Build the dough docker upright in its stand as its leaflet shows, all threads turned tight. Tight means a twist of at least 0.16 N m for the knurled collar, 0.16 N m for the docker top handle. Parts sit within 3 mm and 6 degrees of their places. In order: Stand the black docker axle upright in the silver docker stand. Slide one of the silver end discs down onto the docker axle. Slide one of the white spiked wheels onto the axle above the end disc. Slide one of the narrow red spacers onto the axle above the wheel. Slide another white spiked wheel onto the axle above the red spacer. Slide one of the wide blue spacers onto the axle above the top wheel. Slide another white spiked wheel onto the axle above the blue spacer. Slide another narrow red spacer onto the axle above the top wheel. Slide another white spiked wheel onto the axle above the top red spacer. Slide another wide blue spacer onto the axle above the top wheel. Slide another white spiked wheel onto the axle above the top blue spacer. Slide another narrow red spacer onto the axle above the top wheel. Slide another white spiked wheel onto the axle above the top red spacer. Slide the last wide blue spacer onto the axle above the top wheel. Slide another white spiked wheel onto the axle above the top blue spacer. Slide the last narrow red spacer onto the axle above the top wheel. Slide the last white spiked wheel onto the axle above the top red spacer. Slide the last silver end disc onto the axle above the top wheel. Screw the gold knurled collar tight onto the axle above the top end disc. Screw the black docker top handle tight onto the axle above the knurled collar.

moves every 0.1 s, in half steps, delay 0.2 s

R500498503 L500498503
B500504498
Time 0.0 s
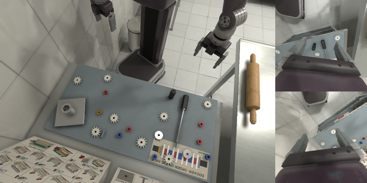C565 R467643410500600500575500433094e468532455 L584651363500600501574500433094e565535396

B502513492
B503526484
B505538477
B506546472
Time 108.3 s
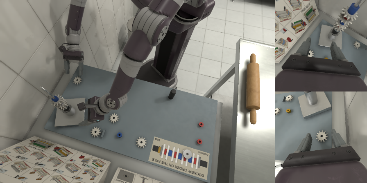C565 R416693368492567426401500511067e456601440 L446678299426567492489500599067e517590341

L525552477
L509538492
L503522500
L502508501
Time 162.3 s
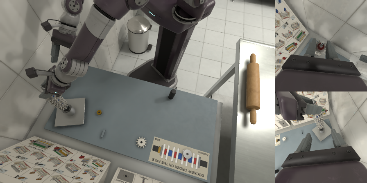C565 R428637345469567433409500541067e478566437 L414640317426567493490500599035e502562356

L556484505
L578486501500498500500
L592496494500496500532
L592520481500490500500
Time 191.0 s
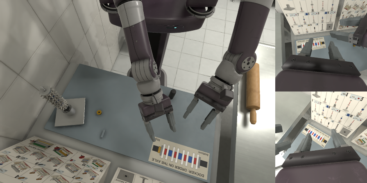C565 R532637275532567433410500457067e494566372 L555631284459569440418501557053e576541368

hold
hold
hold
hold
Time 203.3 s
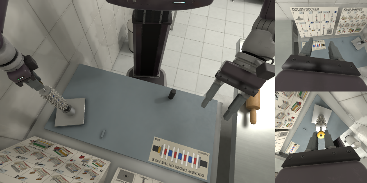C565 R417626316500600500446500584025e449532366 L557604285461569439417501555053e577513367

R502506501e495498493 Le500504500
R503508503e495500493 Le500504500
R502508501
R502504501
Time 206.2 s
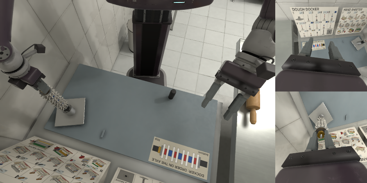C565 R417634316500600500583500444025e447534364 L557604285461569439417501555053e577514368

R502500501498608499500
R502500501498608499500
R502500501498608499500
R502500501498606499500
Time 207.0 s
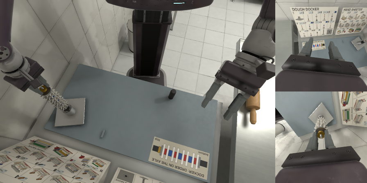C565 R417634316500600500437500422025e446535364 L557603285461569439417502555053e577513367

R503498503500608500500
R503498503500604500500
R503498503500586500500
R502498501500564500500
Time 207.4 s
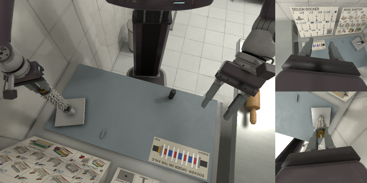C565 R417634316500600500400500494025e447534363 L557604285461569439417501555053e577513367

R502498501498534499500
hold
hold
R502498501500500500511
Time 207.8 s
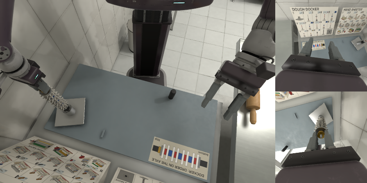C565 R417634316500600499405500533025e446534363 L557603285461569439417501555053e577513367

hold
hold
hold
R502498504500492500500
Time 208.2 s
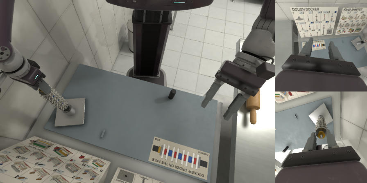C565 R417634316500600500406500533036e446534363 L557603285461569439417501555053e577513367

R502498504500454500500
R502498501500414500500
R502498501500396500500
R503498503500392500500
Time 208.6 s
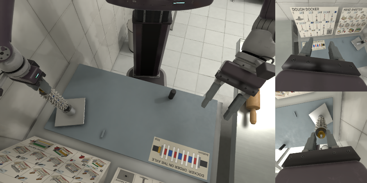C565 R417634316500600500400500509036e446534363 L557603285461569439417501555053e577513367

R502498504500392500500
R500498503500394500500e499504502
R502498501500394500500
R502498501500394500500
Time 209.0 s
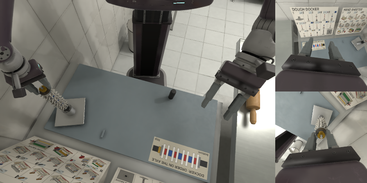C565 R417634316500600500427500432036e446534363 L557603285461569439417501555053e577513367

R502498501500394500500
R502498504500394500500
R500498503500394500500e500506503 Le500498497
R502498501500392500500
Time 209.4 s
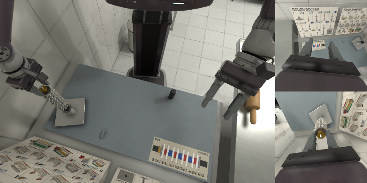C565 R417634316500600500500500400036e446534363 L557603285461569439417501555053e577513367

R503498503500392500500
R502496501500394500500
R500498503500392500500
R502498504500394500500
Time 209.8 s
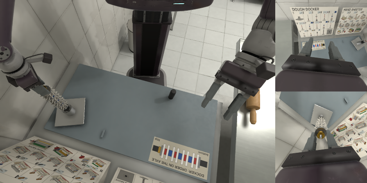C565 R417634316500600499574499432036e446534363 L557603285461569439417502555053e577513367

R500498503499394502500
R502498501499392502500
R502498501500394500500
R502498501500394500500e502506501 Le500498497
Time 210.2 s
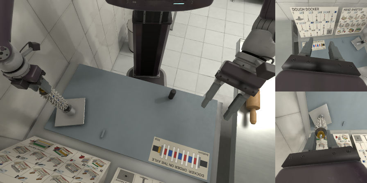C565 R417634316500600499600500509036e446534363 L557603285461569439417501555053e577513367

R500498503499392502500
R502496504499394502500
R503496503500394500500
R502498501500394500500
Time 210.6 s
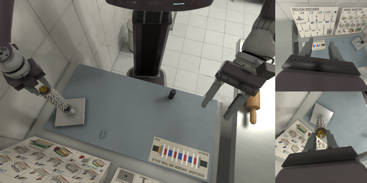C565 R417634317501600499553500585036e446534364 L557603285461569439417502555053e577512367

R502498501499394502500
R500498503499394502500
R500498503499392502500
R502498501499400502500e503506503 Le500498497
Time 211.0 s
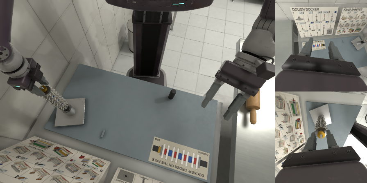C565 R417634316501600499484501599036e446534363 L557603285461569439417502555053e577512367

R502498501500438500500
hold
R502498501500498500500
R502498504500500500482
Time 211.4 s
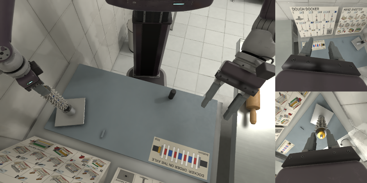C565 R417634316500600500432501573036e446535364 L557604285461569439417501555053e577512367

hold
hold
hold
hold
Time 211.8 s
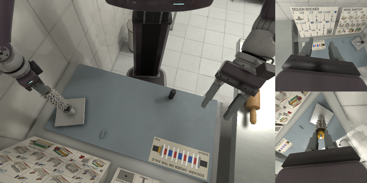C565 R417634317501600500432501573023e446535364 L557603285461569439417501555053e577512367

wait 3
R503496503
hold
hold
R502496501500546500500
R502496501500592500500
R503496503500606500500
R503496503500608500500
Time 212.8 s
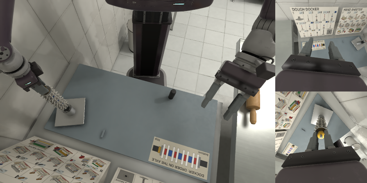C565 R417634316500600500461501592023e446535364 L557603285461569439417501555053e577512367

R503496503500608500500
R503496503500608500500
R503496503500608500500
R503496503501608498500
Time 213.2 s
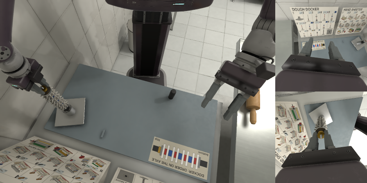C565 R417634317500600499542501591023e447534363 L557603285461569439417502555053e577512367

R503496503500608497500
R503496503498606499500
R503496503500608500500
R503496503501608498500
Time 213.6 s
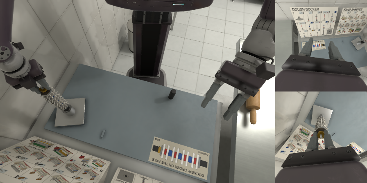C565 R417634317500600499595500531023e446534363 L557603285461569439417502555053e577512367

R503496503501608498500
R503496503498606499500
R503496503498608499500
R502496501500608500500
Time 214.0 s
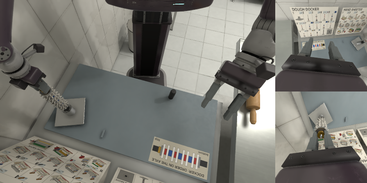C565 R417634317500600500587500451023e446533363 L557603285461569439417502555053e577512367

R502496501500608500500
R503496503498606499500
R502496504498608499500
R503496503500608500500
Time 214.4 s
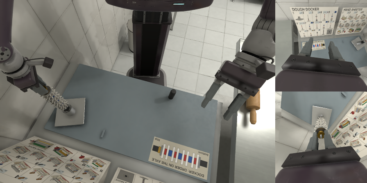C565 R417634316500600499512499401023e446533363 L557603285461569439417501555053e577512367

R503496503500608500500
R503496503500608500500
R503496503500608500500
R503496503501606498500
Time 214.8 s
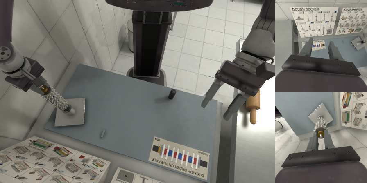C565 R417634317500600499442499419023e446533363 L557603285461569439417502555053e577512367

R503496503500608497500
R502498501498606499500
R503498503500606500500
R503498503500598500500
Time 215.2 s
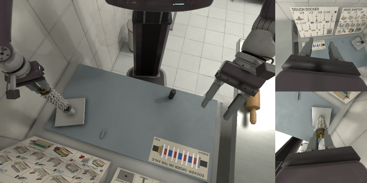C565 R417634316500600499401500487023e446533362 L557603285461569439417502555053e577512367

R503496503500558500500
R502496501500520500500
hold
hold
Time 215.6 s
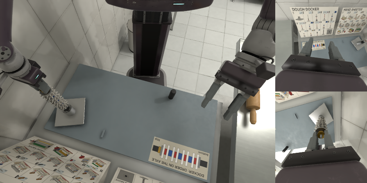C565 R417635316500600499406500534023e446532362 L557603285461569439417501555053e577512367

R502496504500500500513
hold
hold
R502498501
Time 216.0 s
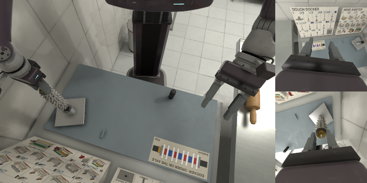C565 R417634317500600500406500534036e446532362 L557603285461569439417501555053e577512367

R502498501500492500500
R502498501500454500500
R502498501500414500500
R502498501500396500500
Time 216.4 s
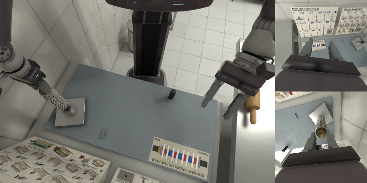C565 R417634316500600500402500519036e446532362 L557603285461569439417501555053e577512367

R502498504500392500500
R502498504500394500500
R502498501500392500500
R503500503500392500500
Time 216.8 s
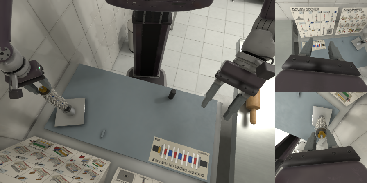C565 R417634317500600500419500442036e445532362 L557603285461569439417501555053e577512367

R502498504500392500500
R500498503500394500500
R502498501500394500500
R502498501500392500500
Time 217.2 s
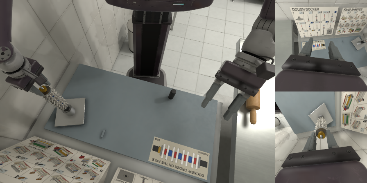C565 R417634317500600500489500401036e445532362 L557603285461569439417501555053e577512367

R502496501500392500500e502504501
R500496503500394500500
R502498504500392500500
R503498503500392500500
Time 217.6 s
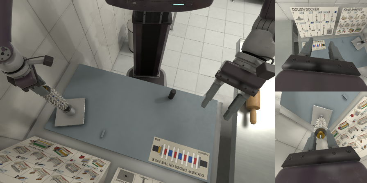C565 R417634316500600500565500424036e446532362 L557603285461569439417502555053e577512367

R502498501500394500500
R502498501500394500500
R500498503500394500500
R500498503499394502500
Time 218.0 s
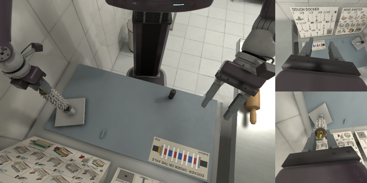C565 R417634316500600500600500497036e445532362 L557603285461569439417502555053e577512367

R502498504499392502500
R503498503500392500500
R502498501500394500500
R502498501499394502500
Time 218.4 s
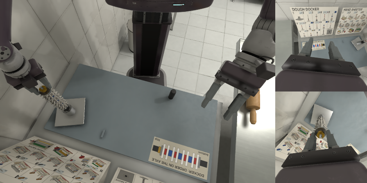C565 R417634317501600499570500572036e445532362 L557603285461569439417501555053e577512367

R500498503499392502500
R500496503500392500500
R502496501500392500500
R502498501499394502500
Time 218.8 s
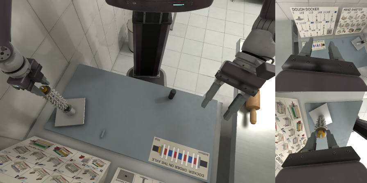C565 R417634317501600500493500600036e445532362 L557603285461569439417501555053e577512367

R503498503499402502500
R503498503500440500500
R502498501500480500500
hold
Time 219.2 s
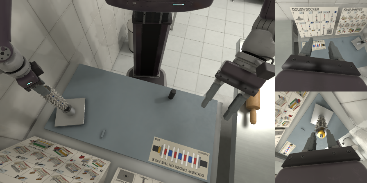C565 R417634317500600500433500574036e445532361 L557603285461569439417501555053e577512367

R500496503499500502481
hold
Re503512503
hold
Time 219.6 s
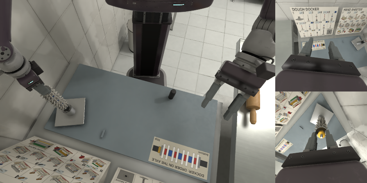C565 R417634317500600499432500573025e445531362 L557603285461569439417501555053e577512367

hold
hold
R503498503500546500500
R503498503500592500500
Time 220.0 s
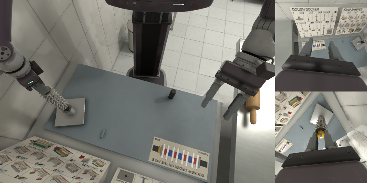C565 R417634317500600499432500573025e445532362 L557603285461569439417501555053e577512367

R502498501500606500500
R502498501500608497500
R503498503500606497500
R502498504500608500500
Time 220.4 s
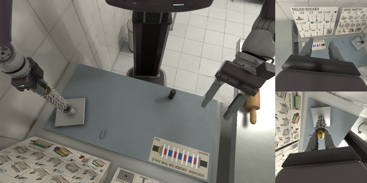C565 R417634316500600499501501600025e445532362 L557603285461569439417501555053e577512367

R502498504500610500500
R503498503500608500500
R502498501501606498500
R502498501501608498500
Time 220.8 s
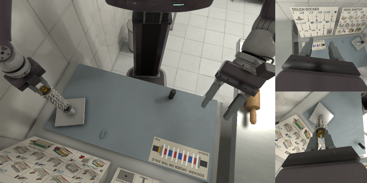C565 R417634316500600499581501558025e445531362 L557603285461569439417501555053e577512367

R503498503501608498500
R503498503501606498500
R503498503498608499500
R503498503498608499500
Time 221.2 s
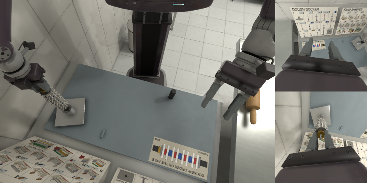C565 R417634316500600500599500490025e445532361 L557603285461569439417502555053e577512367

R502498504500608497500
R503498503500606497500
R503498503500608500500
R503498503500608500500
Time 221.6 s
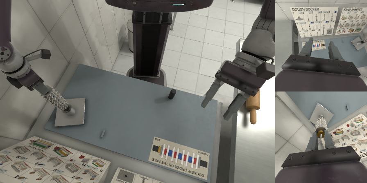C565 R417635317500600500550500414025e445531361 L557603285461569439417502555053e577512367

R503498503498606499500
R503498503498606499500
R502498501500608500500
R502498501500608500500
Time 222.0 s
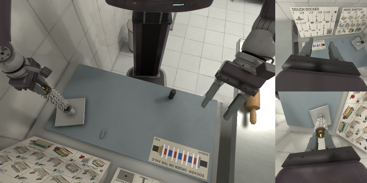C565 R417635317500600499481499402025e445531361 L557603285461569439417502555053e577512367

R503498503500608500500
R503498503500608500500
R503498503500608500500
R503498503500608500500
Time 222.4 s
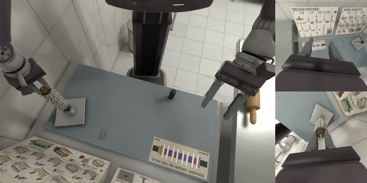C565 R417635317500600499414500448025e445531361 L557603285461569439417501555053e577512367

R503498503501606498500
R502498501500596497500
R502498501498558499500
hold
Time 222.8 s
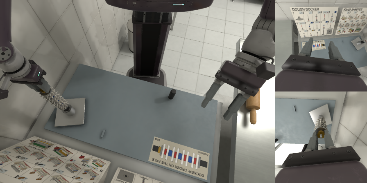C565 R417635316500600500403500525025e445531361 L557603285461569439417501555053e577512367

R503498503500502500500
hold
hold
R502498501500500500511
hold
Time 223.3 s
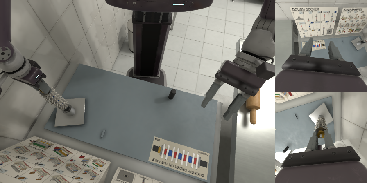C565 R417635317500600499406500533025e445531361 L557603285461569439417502555053e577512367

hold
hold
R500498503500492500500
R500498503500454500500
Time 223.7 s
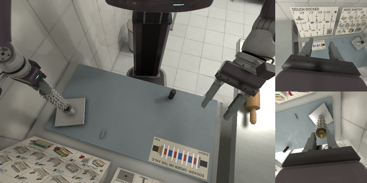C565 R417635316500600500406500533036e445531361 L557603285461569439417501555053e577512367

R502498504500414500500
R503498503500398500500
R502496501500392500500
R502498501500392500500
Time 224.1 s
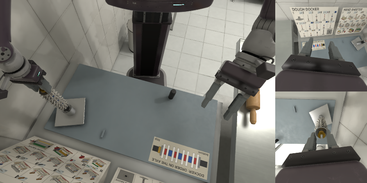C565 R417635317500600500401500489036e445531361 L557603285461569439417501555053e577512367

R502498501500392500500
R500498503500394500500
R500498503500394500500
R503498503498394499500
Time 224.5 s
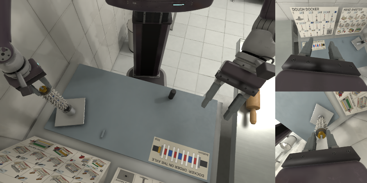C565 R417635316500600500442500419036e445531361 L557603285461569439417501555053e577512367

R503498503498392499500
R500498503500392500500
R500498503500394503500
R502496501499394502500
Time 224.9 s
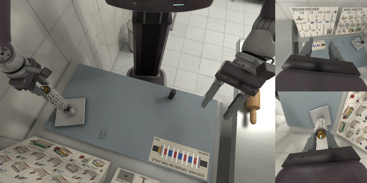C565 R417635316501600499520499402036e444531361 L557603285461569439417501555053e577512367

R503496503500392500500
R502498504500392500500
R502498501500394500500
R502498501500392500500
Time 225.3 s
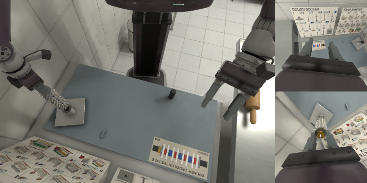C565 R417635317500600499586499448036e444530361 L557603285461569439417501555053e577512367

R502498501499392502500
R500498503499394502500
R500498503500394503500
R502498501502394501500e503508503 Le500498497
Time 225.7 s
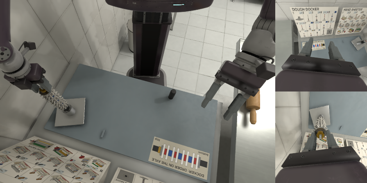C565 R417635316501600499596500528036e444530361 L557603285461569439417501555053e577512367

R502496501500392500500
R503496503500392500500
R502498504499392502500
R500500503499394502500
